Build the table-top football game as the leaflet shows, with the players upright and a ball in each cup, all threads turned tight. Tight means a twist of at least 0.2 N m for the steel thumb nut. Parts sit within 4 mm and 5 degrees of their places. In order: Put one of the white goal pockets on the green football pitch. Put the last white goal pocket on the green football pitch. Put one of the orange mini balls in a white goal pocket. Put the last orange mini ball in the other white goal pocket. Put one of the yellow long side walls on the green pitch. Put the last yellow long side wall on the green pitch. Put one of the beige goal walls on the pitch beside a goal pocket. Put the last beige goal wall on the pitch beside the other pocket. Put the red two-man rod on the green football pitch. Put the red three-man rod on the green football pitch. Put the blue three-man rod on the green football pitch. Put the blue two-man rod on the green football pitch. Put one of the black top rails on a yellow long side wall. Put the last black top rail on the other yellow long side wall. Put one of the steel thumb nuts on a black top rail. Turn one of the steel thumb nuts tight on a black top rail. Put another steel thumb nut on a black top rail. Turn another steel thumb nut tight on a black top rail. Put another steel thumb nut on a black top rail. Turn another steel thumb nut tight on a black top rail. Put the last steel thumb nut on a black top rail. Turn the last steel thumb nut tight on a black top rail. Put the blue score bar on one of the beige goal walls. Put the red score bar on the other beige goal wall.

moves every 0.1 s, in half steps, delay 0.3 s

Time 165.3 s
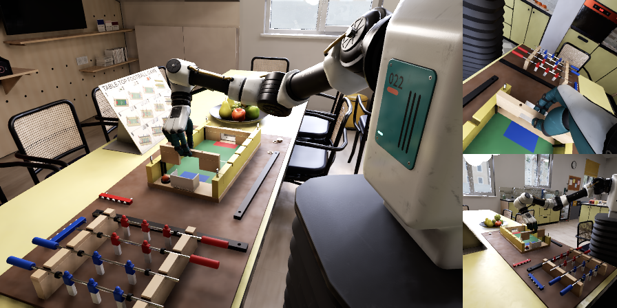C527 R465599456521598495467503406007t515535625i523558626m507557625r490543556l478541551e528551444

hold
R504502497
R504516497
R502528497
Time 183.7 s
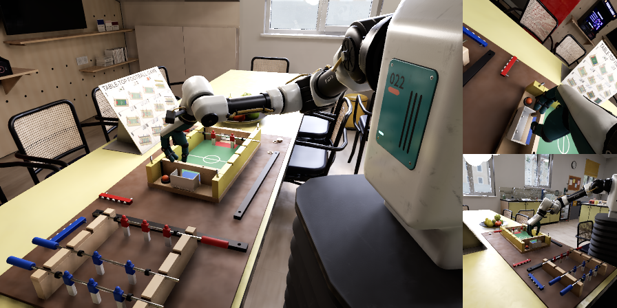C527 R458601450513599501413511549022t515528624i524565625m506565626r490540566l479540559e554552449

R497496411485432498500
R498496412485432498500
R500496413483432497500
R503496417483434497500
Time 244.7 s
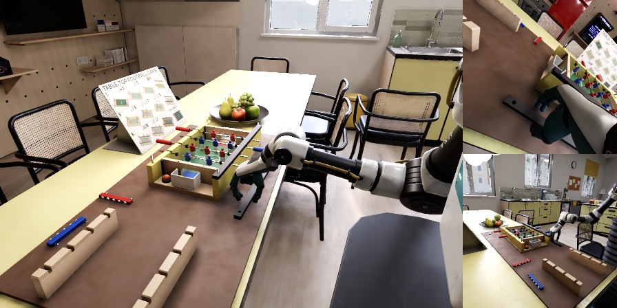C527 R509625432499600500408499538032t514523624i524570625m507571626r490540566l478539560e599583380

hold
Rt500505500i500495500m500494500
Rt500504500i500495500m500494500
Rt500504500i500495500m500494500
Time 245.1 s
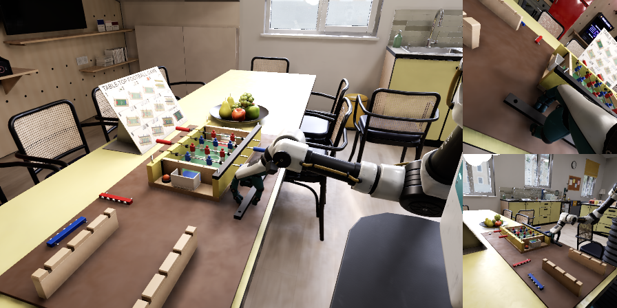C527 R509627432499600500408499538027t515525624i524568625m507568626r490540566l478539560e598583380

Rt500504500i500495500m500494499
Rt500499500i500494500m500499499
Rt500504499i499498500m500497499
Rt501512497i499497499m499494498r500500498l500501498
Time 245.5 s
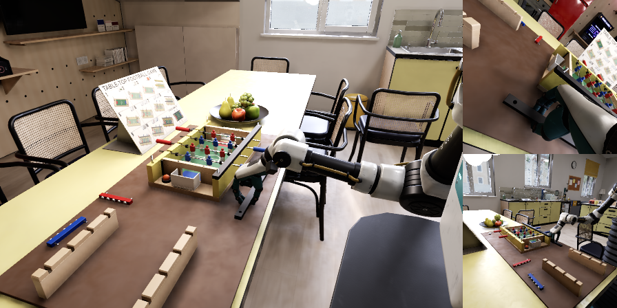C527 R509627432499600500408499538018t515529625i524563626m507562626r490540566l478539560e598583380

Rt502519494i498495497m499492496r500500497l501500497
R498498495t502520494i499493497m499491496l501501497
R496498479i499492497m500490496r500500497l501501497
R491496458i499491497r500500497
R489496441l500500498
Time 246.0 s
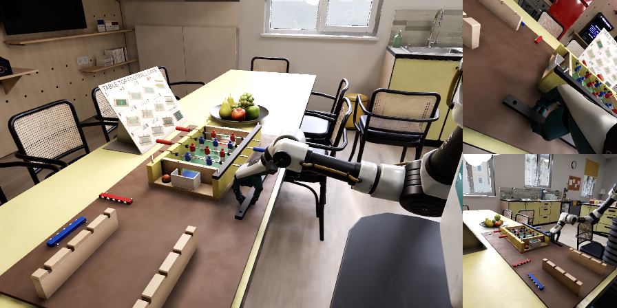C527 R509627432499600500408499538015t515530624i524560626m506560626r490540564l479539558e598583380

R488496431m499490496r500500497l500500498
R485496428
R484498430r500501497l500501498
R485498428
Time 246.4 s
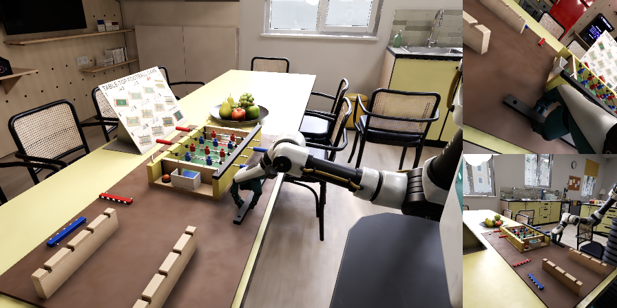C527 R508627426499600500408499538015t515530624i524560625m507560626r490540561l479540555e598586375

R486496430
R487496429r500501498l500501498
R486498430
R487498438
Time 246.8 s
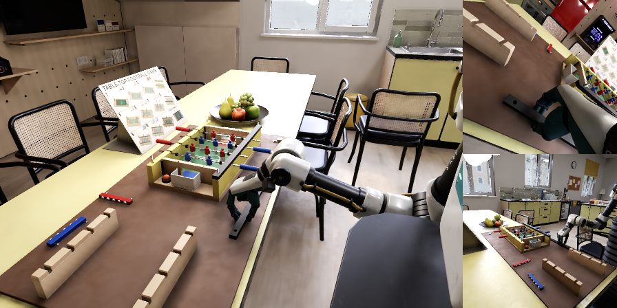C527 R505627413499600501408499538015t515530624i524560625m507560626r490541558l478541553e594592361

R489496450t501514496i499494498m499493497r500501500
R493496471t500505499i500498499m500497499r500500501
R498498487t500499500i500501500m500501500l500500501
Rt500497500i500503500m500503500
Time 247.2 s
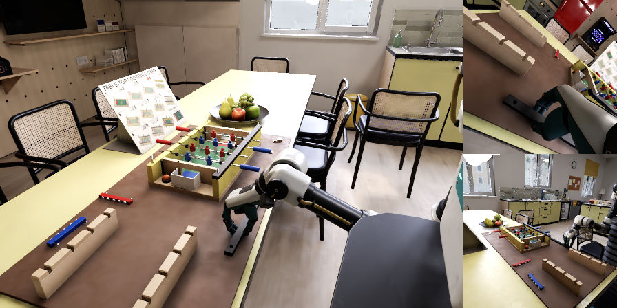C527 R502627398499600501408499538015t515530624i524560625m507560626r490542556l478542551e588596345

Rt500495500i500505500m500505500
Rt500492499i500509500m500510499r500499504l500500502
Rt500496500i500507500m500508499l501498505
Rm500504500l500499503
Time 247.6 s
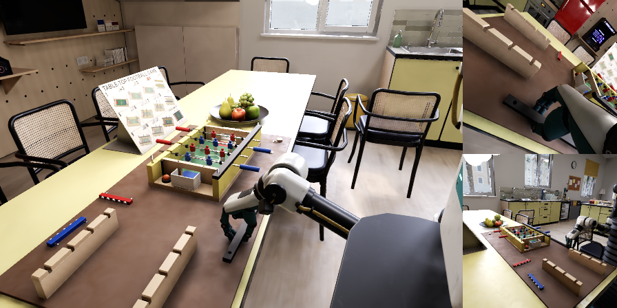C527 R501626394499600500408499538019t515528625i524562625m507562626r490542557l478542551e586597340

R499494497r500500502l501497504
R499480497r500500502l501498503
R498464499
R498456499r500500502l500500502
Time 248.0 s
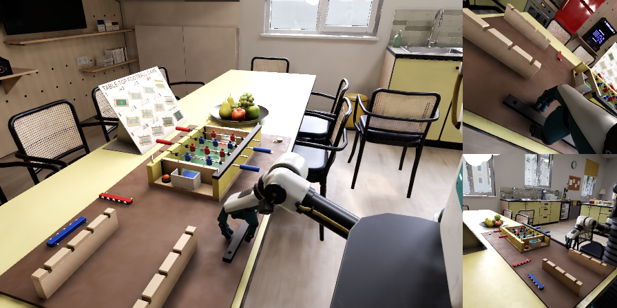C527 R501626394499600500408499538033t515522624i524570625m507571625r490541561l478540555e586597340

R498458499r499500502
R501472498
Rr500500502
hold
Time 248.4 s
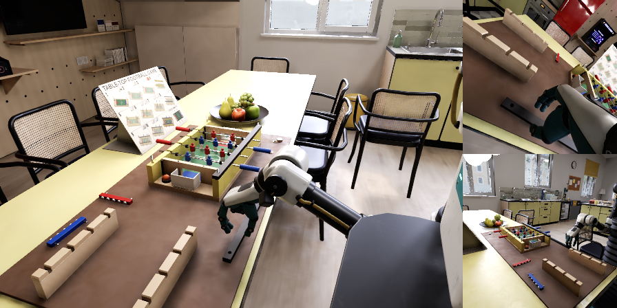C527 R501622394499600500408499538032t515523625i524570625m507571626r491541563l479538558e585597341

hold
Rr500499501
hold
R498498499
hold
R498498499
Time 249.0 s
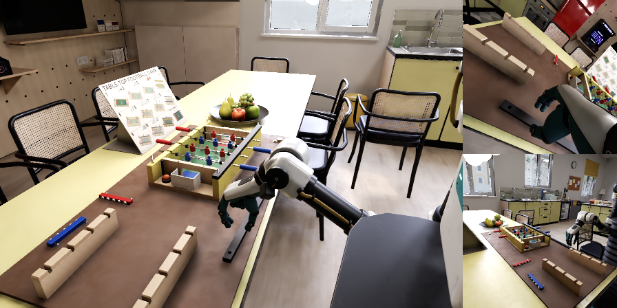C527 R501618394499600500408499538032t515523625i524570625m507571626r490540566l478539559e584597342

R498498499
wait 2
R507496520
R519498545504500497500
R534500574508500498500
R541500591509500496500
R545498600511500497500
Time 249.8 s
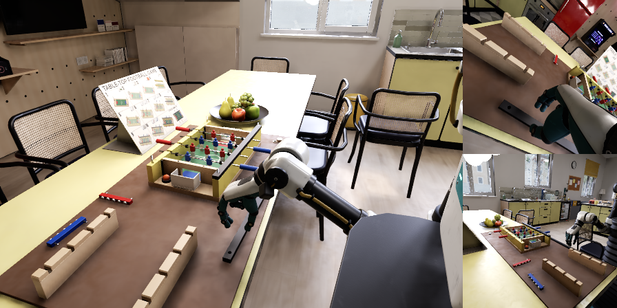C527 R501618395499600500408499538032t515523625i524570625m507571626r490540566l478539559e585597344

R542496598511500497500
R534498578509500496500
R525498557506500497500
R512498527
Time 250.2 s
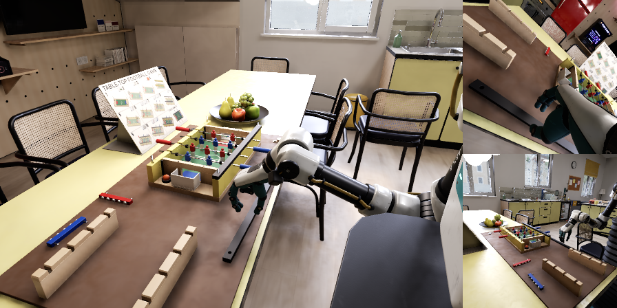C527 R509618413502600506408499538032t515523625i524570625m507571626r490540566l478539559e599590365

R504496509
hold
hold
hold
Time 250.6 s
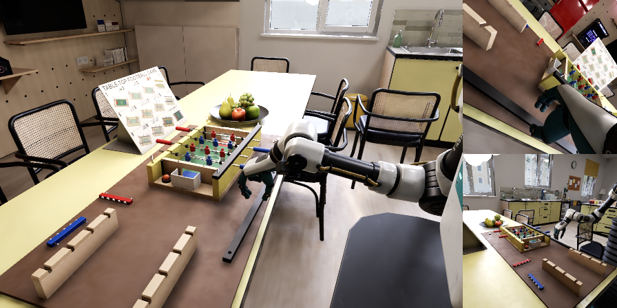C527 R515618426504599511407499538032t515523625i524570625m507571626r490540566l478539559e607582378

R499516497
R499534497
R499542497
R499536497
R498522499503498499500
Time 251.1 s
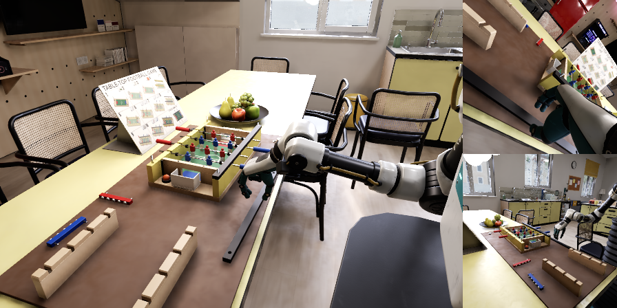C527 R515619426504599511407499538032t515523625i524570625m507571626r490540566l478539559e607582377

hold
R501500498t500501500
Rt500506500i500496501m500494500
hold
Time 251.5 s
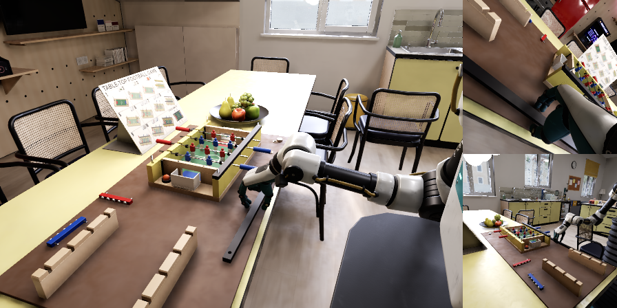C527 R515627426504599511407499538032t515523625i524570625m507571626r490540566l478539559e605585373

Rt500506500i500495500m500494500
Rt500505500i500492500m500494500
Rt500505500i499492499m500494500
Rt500501500i499491499m500494500
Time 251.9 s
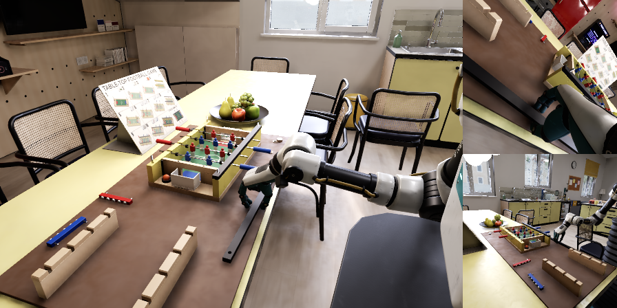C527 R515626426503599512407499537025t515527625i524569626m507566626r490540566l478539559e605585373

Ri499491499m500499499
Rt500505498i500497499m499496498
Rt501513496i499496498m499494497r500501498l500501499
Rt502519494i499493497m499491496r500500497l501500497
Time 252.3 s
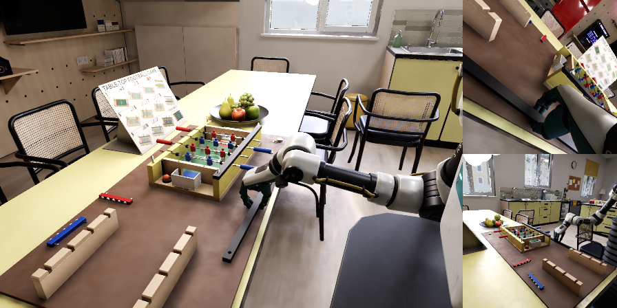C527 R515626426503599512407498537017t515530625i524563626m507562626r490540566l478539559e605585373

R501500498t502520494i499491497m500490496r500500497l501501497
R501486498r500500497
R501472498r500500497l501501498
R499460497i498491497r500500497l500500498
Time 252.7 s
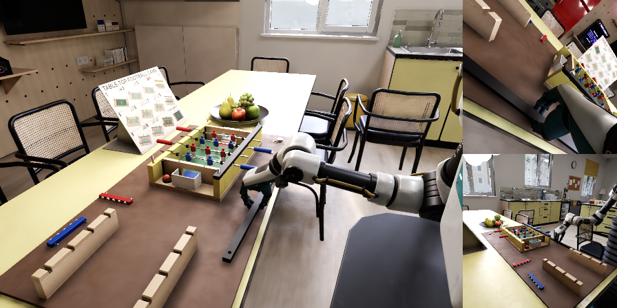C527 R515627426503599512407499537015t515531624i524561625m506561626r490540565l479539558e605585373

R499460497
R499472497r500500497l500500498
hold
Rr500501497l500501498
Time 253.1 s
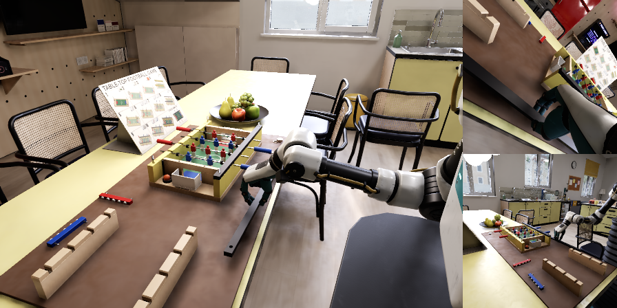C527 R515623426504599512407499537014t515531624i524561625m507561626r490540561l479540555e606584375

hold
hold
R498478499r499501499l500501499
R496454500
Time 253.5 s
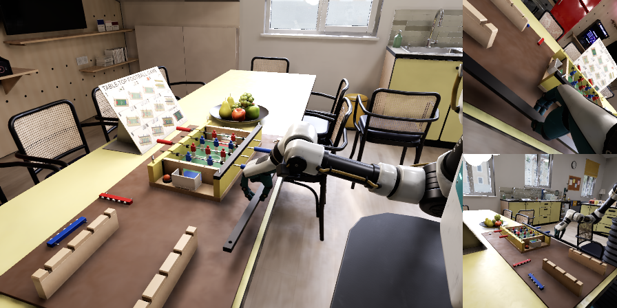C527 R515620426504599512407499537014t515531624i524561625m507561626r490541558l479540552e606582377

R487426507500502500500
R476414514r500502499
R456414526
R442426534500502500500
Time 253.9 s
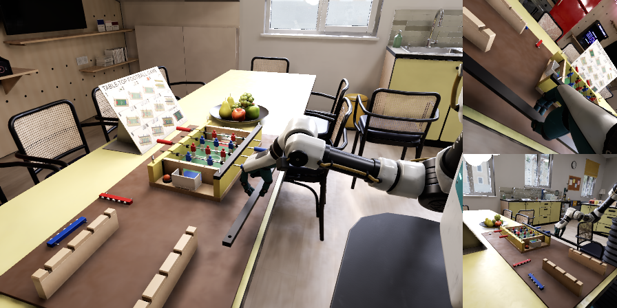C527 R515616426504599512407499537014t515531624i524561625m507561626r490541557l478541551e607581379

R426444543
R418458548502504501500
R415468551
R415472551503504499500
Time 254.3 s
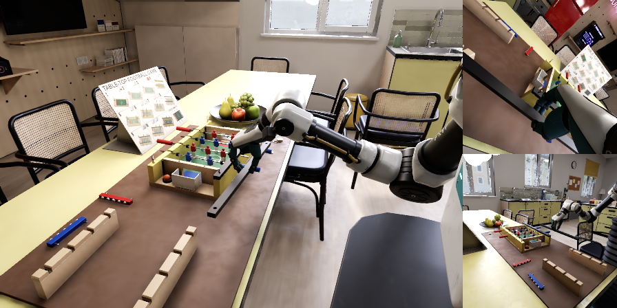C527 R505598433504599511408499539014t515531624i524561625m507561626r490543556l478542551e596579386

R417474550
R421476548502504501500
R438480539
R456484526
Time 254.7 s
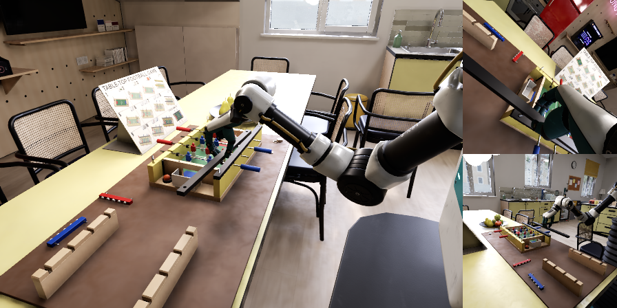C527 R488593443504599511409499541014t515531624i524561625m507561626r490543556l478542551e568580386

R480490512
R494494503
hold
hold
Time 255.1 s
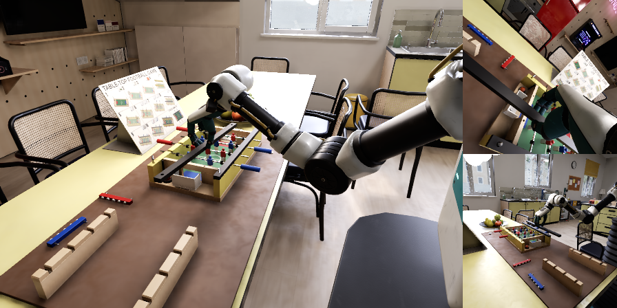C527 R476590451504599511409499542014t515531624i524561625m507561626r490543556l478542551e551573386

hold
hold
hold
R502494497
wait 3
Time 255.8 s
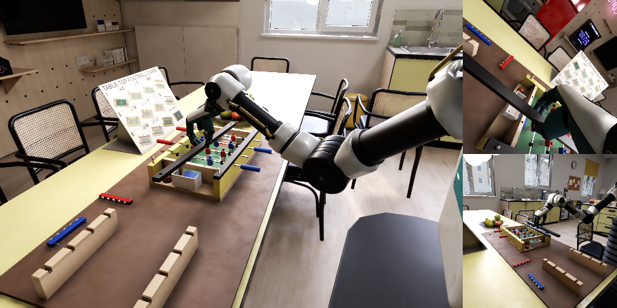C527 R476590451504599512409498542014t515531624i524561625m507561626r490543556l478542551e550573386

B502497500
B508489500
R502498501 B516478499
B524467499
B531458499
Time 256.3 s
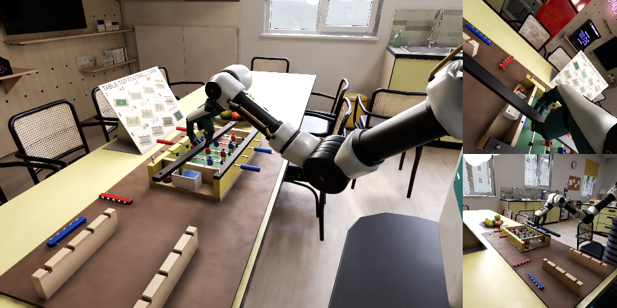C527 R476589451504599512409498542014t515531624i524561625m507561626r490543556l478542551e550573387

B536452499
B537449499
B538449499
B534453499
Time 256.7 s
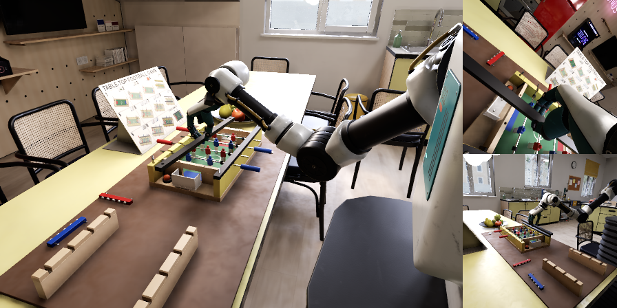C527 R474589466504599512409498542014t515531624i524561625m507561626r490543556l478542551e548572402

B530460499
B523468499
B516479500
B507491500
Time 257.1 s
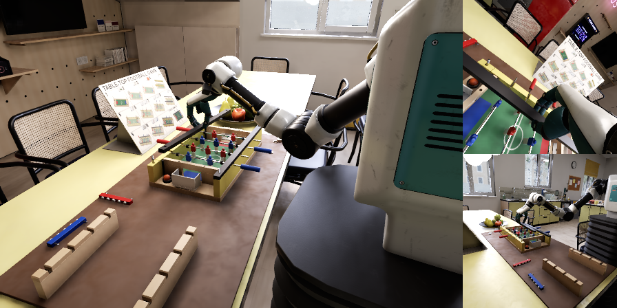C527 R471590494504599512410499543014t515531624i524561625m507561626r490543556l478542551e544573428

hold
hold
R481492497500498500500 B500500500
R459496505501494498500
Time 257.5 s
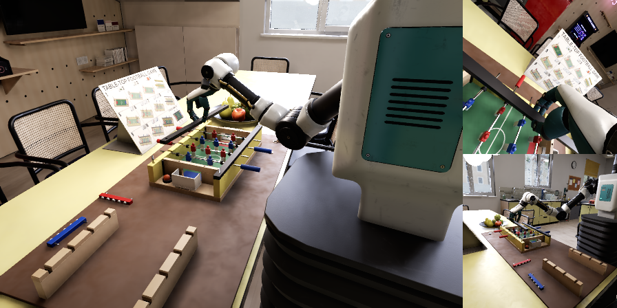C527 R469590506504599512410499543014t515531624i524561625m507561626r490543556l478542551e543573439

R431500505501490498500
R420504499503490499500
R441512495503492499500
R476524494
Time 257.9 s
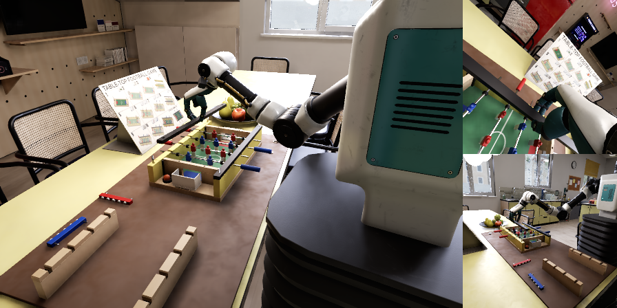C527 R466589504504599512409499541014t515531624i524561625m507561626r490543556l478542551e539571439

R500524496
R504514497
R503506499
R501504498
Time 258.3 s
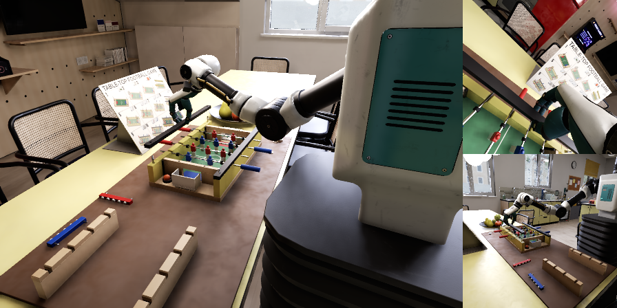C527 R454593505505599513407500536014t515531624i524561625m507561626r490543556l478542551e529565437

R500504496
R500504496
R502504497
R501504498
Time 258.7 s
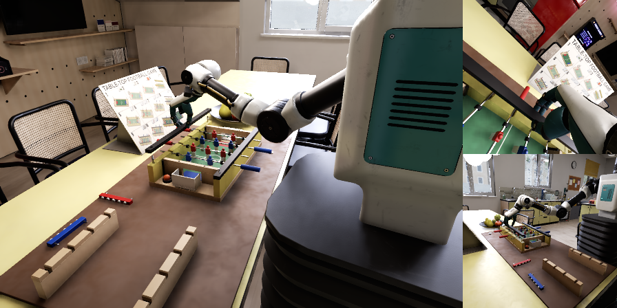C527 R454596505504599513407499536014t515531624i524561625m507561626r490543556l478542551e529566436

hold
hold
hold
hold
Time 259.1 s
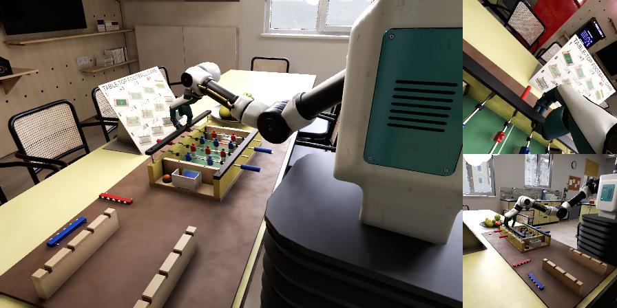C527 R454597505504599514407499536014t515531624i524561625m507561626r490543556l478542551e530567436

hold
hold
R502494497
hold
R501494498
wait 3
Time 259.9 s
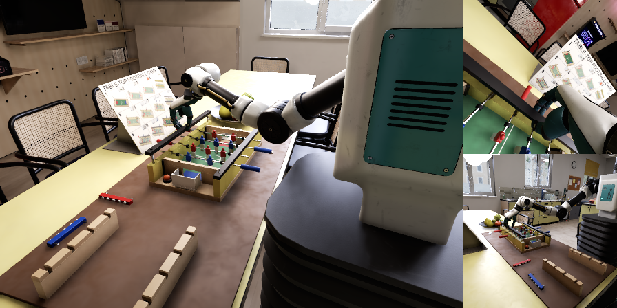C527 R454598505504599514407499536014t515531624i524561625m507561626r490543556l478542551e530567436

R501498498
hold
R501500498
R500500500
R500500500
R500498500
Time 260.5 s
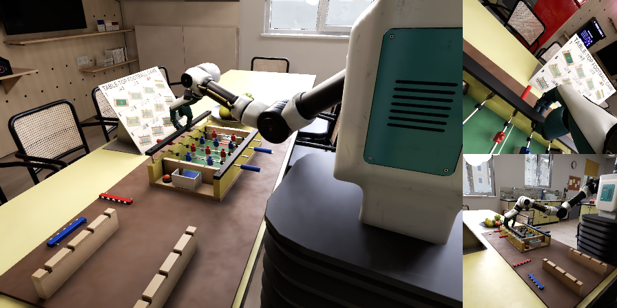C527 R454598505504599513407499536014t515531624i524561625m507561626r490543556l478542551e529567436

hold
hold
hold
hold
